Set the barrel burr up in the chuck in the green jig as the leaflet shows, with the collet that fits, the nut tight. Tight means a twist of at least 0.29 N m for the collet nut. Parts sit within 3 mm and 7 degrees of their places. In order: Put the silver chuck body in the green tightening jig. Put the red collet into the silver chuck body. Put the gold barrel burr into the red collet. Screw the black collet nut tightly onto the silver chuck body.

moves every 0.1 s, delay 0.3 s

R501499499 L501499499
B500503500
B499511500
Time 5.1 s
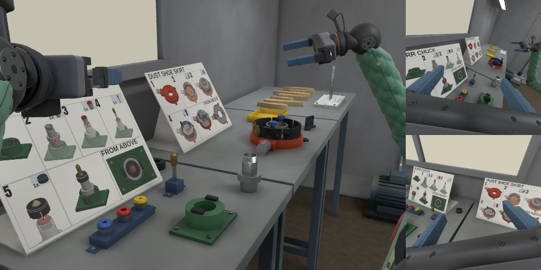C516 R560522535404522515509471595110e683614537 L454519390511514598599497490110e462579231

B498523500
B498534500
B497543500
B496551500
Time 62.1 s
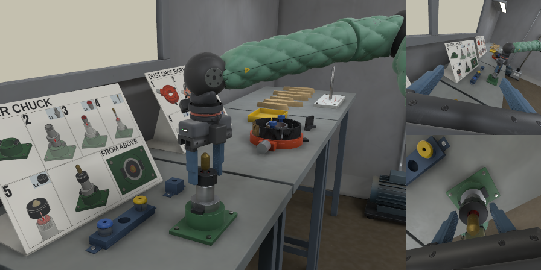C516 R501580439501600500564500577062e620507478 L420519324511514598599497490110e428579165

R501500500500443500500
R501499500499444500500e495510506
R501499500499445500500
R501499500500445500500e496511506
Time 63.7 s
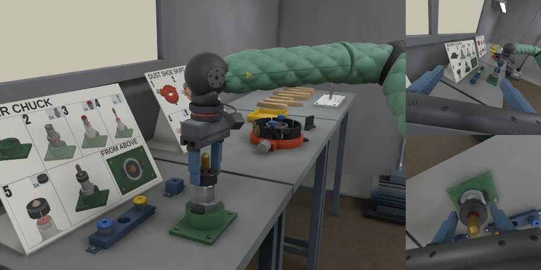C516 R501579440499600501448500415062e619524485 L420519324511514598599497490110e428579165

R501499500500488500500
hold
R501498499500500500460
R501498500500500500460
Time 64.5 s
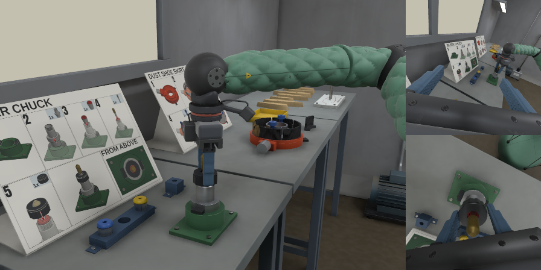C516 R501579440500600500516500401051e619526486 L420519324511514598599497490110e428579165

hold
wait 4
R502499499500523500500
R502499499500547500500e496493498
R502499499500556500500e496493498
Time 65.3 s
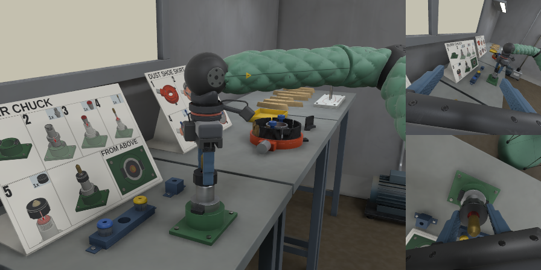C516 R501579440500600500516500401051e619526486 L420519324511514598599497490110e428579165

R501499499500557500500
R501499499500557500500e494492498
R502499499500557500500
R502499499500557500500e495492498
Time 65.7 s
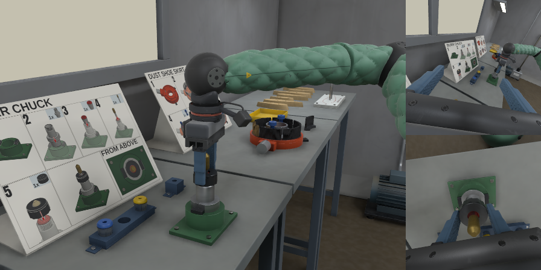C516 R501580440499600500446500416051e620524485 L420519324511514598599497490110e428579165

R502499499500557499500
R502499499500557499500e495490498
R502499499500558500500
R502499499500557500500
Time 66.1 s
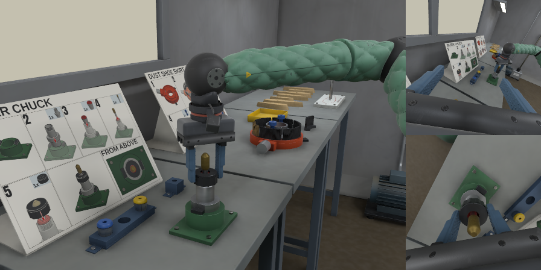C516 R501580440500600501402500483051e620521484 L420519324511514598599497490110e428579165

R502499499500557499500e495489497
R502499499500557499500
R502499499500558500500
R502499499500557500500e496487496
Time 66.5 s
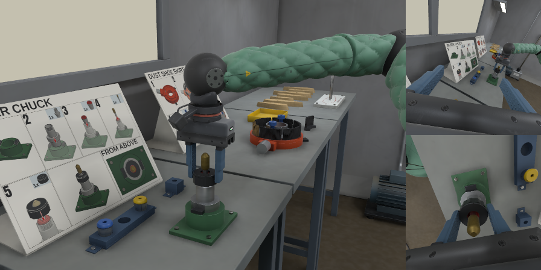C516 R501580440500600501421500561051e620517482 L420519324511514598599497490110e428579165

R503499499500557500500
R502499499499557500500e496488496
R502499499499557500500
R502499499499558499500e496486495
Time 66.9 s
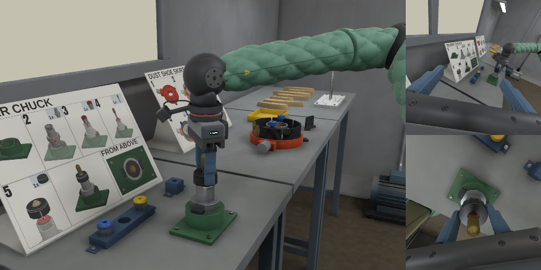C516 R501580440500600500493500600051e620512480 L420519324511514598599497490110e428579165

R502499498499557499500
R502499498499558500500e496484493
R502499498500556500500
R502499498500557500500e495482491
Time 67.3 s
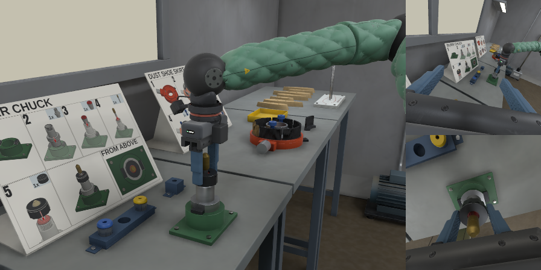C516 R501580440500600500569500572051e620507478 L420519324511514598599497490110e428579165

R502499498500557500500
R502499498499558500500e494479489
R502499498499557500500
R502499499500551500500e492478488
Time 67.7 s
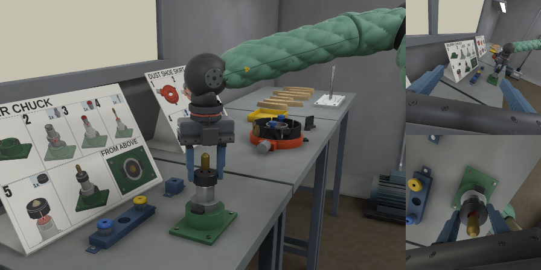C516 R501580440500600500600500509051e621501475 L420519324511514598599497490110e428579165

R502499499500544499500
R502499499499528499500
R502499498499514500514
R502499499499506500511
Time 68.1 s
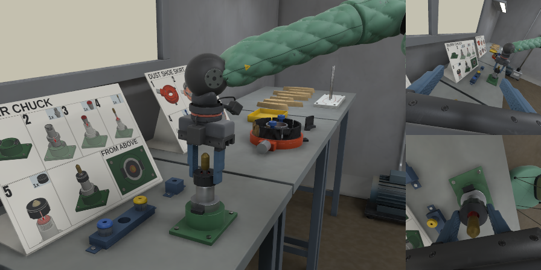C516 R501580440499600500572501431051e620491469 L420519324511514598599497490110e428579165

hold
hold
R501499499500496500500
R501499500500478500500
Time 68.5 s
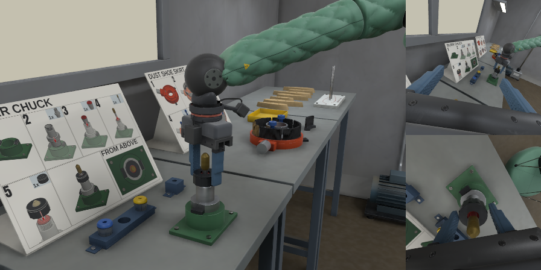C516 R501580440499600500563500422063e620489467 L420519324511514598599497490110e428579165

R501499500500458500500e496520514
R501500501500447500500
R501500501500446500500e496523515
R502499500500446500500
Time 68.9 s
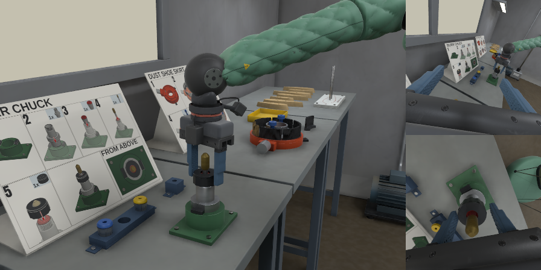C516 R501580439500600499578500438062e620490468 L420519324511514598599497490110e428579165

R502499499500446500500
R501499499500446500500e496516511
R501499500500445500500
R501500500500446500500
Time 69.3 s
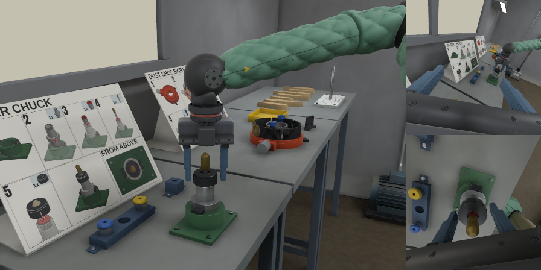C516 R501580440500600499599500513062e620500474 L420519324511514598599497490110e428580165

R501499500500447501500e496515508
R501499500500446500500
R502499500500445500500
R501499500499446500500e495511506
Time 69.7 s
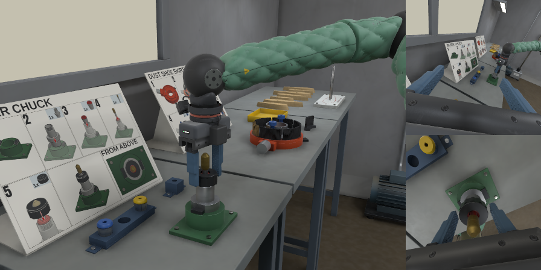C516 R501580439500600500551500586062e620508479 L420519324511514598599497490110e428579165

R501499500499446500500
R501499500500445500500e495511506
R501499500500445501500
R501500500500445500500
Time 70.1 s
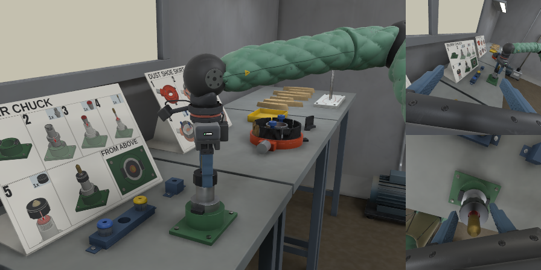C516 R501580440501600500473500596062e620514481 L420519324511514598599497490110e428579165

R501499500500446500500e495507504
R501499499500445500500
R501499500500446500500e495508504
R501498500500447500500
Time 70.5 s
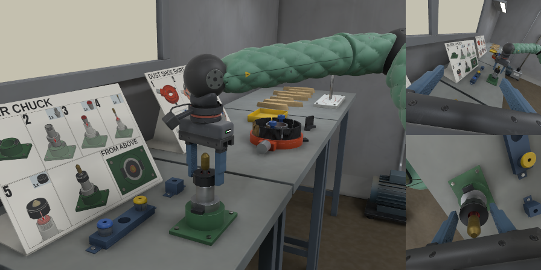C516 R501580440500600501412500547062e619518483 L420519324511514598599497490110e428579165

R501499500500446500500e496508504
R501499500500445500500
R501500500500446500500e496508504
R501499499500447500500
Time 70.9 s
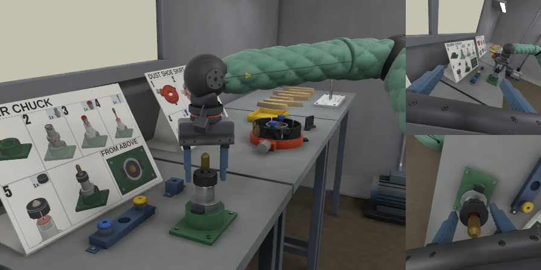C516 R501580440500600501405500469062e619521484 L420519324511514598599497490110e428579165

R501499499500449500500
R501498500500467500500
hold
hold
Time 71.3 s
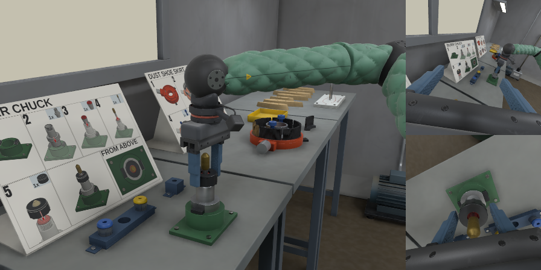C516 R501580439499600500455500411062e619524485 L420519324511514598599497490110e428579165

R501499499500500500460
R501499499500500500460
R501499500500500500460
R501499499500501500490
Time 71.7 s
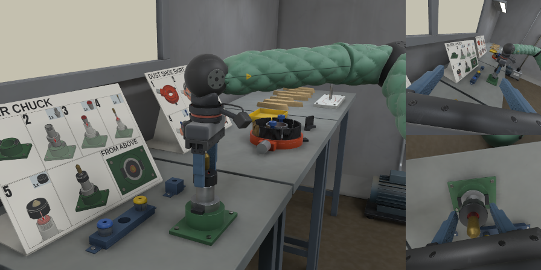C516 R501580440499600500464500407062e619524485 L420519324511514598599497490110e428579165

R501499499500501500490
R501499499500500500490
hold
hold
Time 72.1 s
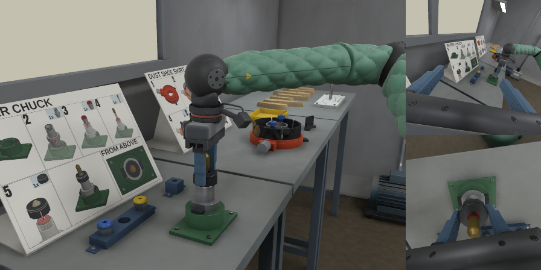C516 R501580440499600500464500407051e619524485 L420519324511514598599497490110e428579165

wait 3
R501499499500521500500e495500501
R501499499500543500500
R501499499500553500500
R501499499500553500500e496492498
R501499500500552500500
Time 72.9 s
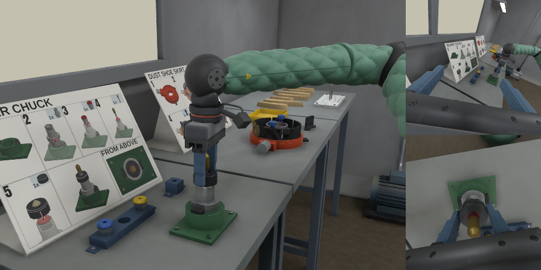C516 R501580440499600500454500411051e619525485 L420519324511514598599497490110e428579165

R502499500500552500500
R502499500500552500500e495492498
R502499500500552500500
R502499500500553500500
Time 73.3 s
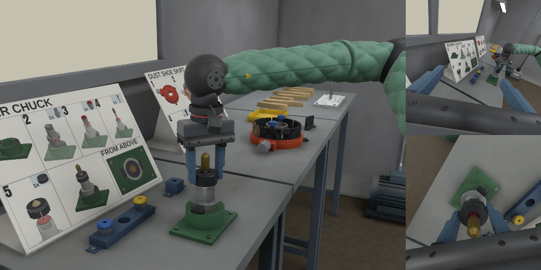C516 R501580440500600500405500469051e619522484 L420519324511514598599497490110e428579165

R502499500500552500500e495490497
R502499500500554500500
R502499499500553500500e495490497
R503499499500552499500
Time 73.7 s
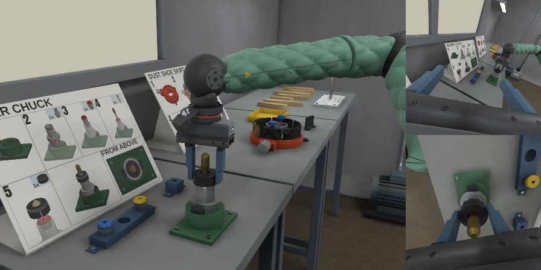C516 R501580440500600501410500544051e620518483 L420519324511514598599497490110e428579165

R503499499500552499500e495488496
R503499499500553500500
R503499499500552500500e496489496
R503499499499549499500
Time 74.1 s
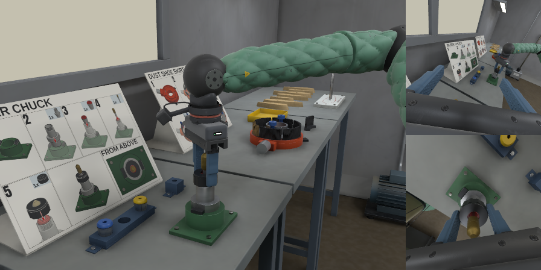C516 R501580440500600500467500594051e620514481 L420519324511514598599497490110e428579165

R503499499499544499500
R502499498500542499500e494488496
R502499498500543500500
R502499498499542500500
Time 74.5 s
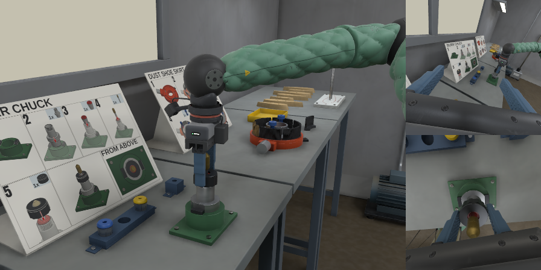C516 R501580440500600500548500588051e620508479 L420519324511514598599497490110e428579165

R502499499499542500500
R501499500500544500500e495486494
R501499500500544500490
R502499500500544500490
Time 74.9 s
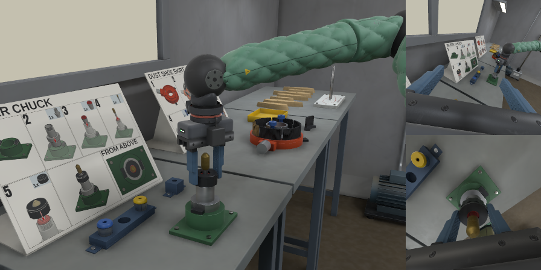C516 R501580439500600500590500544051e620504476 L421519324511514598599497490110e428579165

R502499500500541499490e494484493
R502499500500526499490
R502499501500510500490
R502499501500503500490
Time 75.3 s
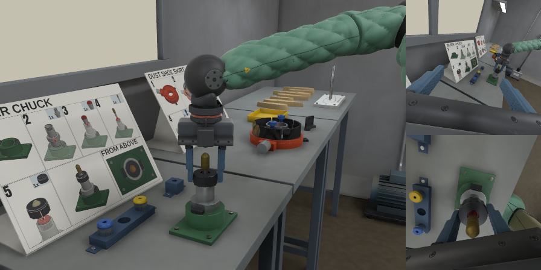C516 R501580439499600499599501490052e620499474 L420519324511514598599497490110e428579165

hold
hold
R502499500
hold
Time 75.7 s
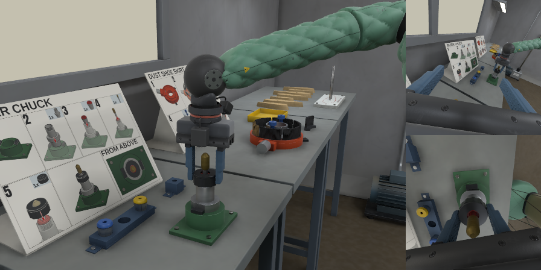C516 R501580439500600499594500466051e620497473 L420519324511514598599497490110e428579165

hold
R502499500500499500525
hold
hold
hold
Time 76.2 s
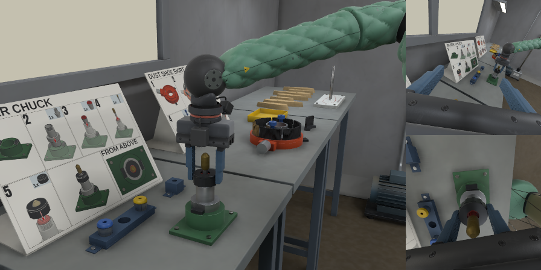C516 R501580439500600499594500466060e620497473 L420519324511514598599497490110e428579165

R501493500
R502484500
R502473500
R501463499
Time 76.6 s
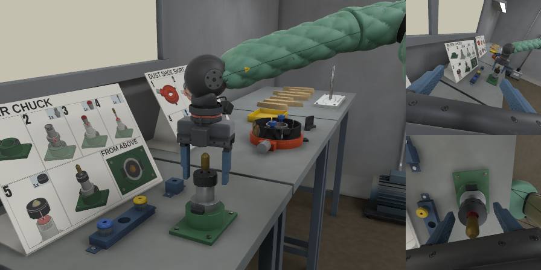C516 R501580440500600499594500467075e621497473 L420519324511514598599497490110e428579165

R503457497e503488492
R507456494e506491492
R515463488e510494493
R523473481e515497493
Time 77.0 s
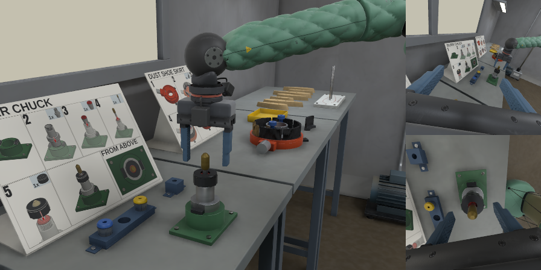C516 R502565439500600499594500467075e624493469 L420519324511514598599497490110e428579165

R525483480e514500495
R520488484e510501497
R513493490e503501499
R506497496
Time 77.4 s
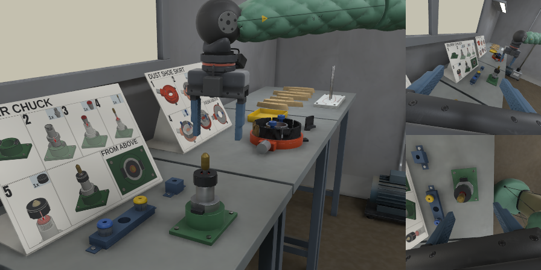C516 R508554433499600500594501467075e629492467 L420519324511514598599497490110e428579165

R502499499
hold
hold
hold
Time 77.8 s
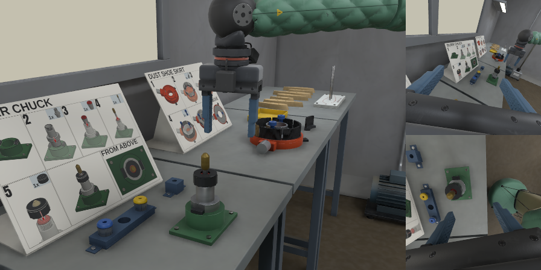C516 R512552429500600499594500467075e634494466 L420519324511514598599496490110e428579165

hold
hold
hold
hold
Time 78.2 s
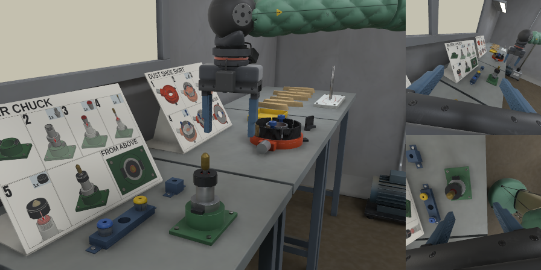C516 R512552429500600499594500467075e634493466 L420519324511514598599497490110e428579165

hold
hold
hold
hold
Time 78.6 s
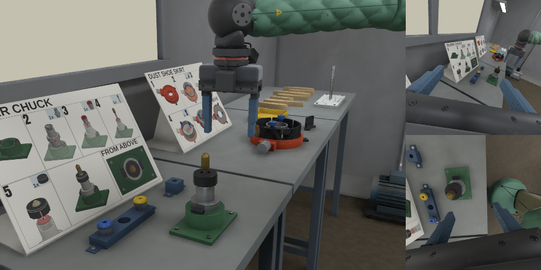C516 R512552429500600499594500467075e634494466 L420519324511514598599497490110e428579165

done
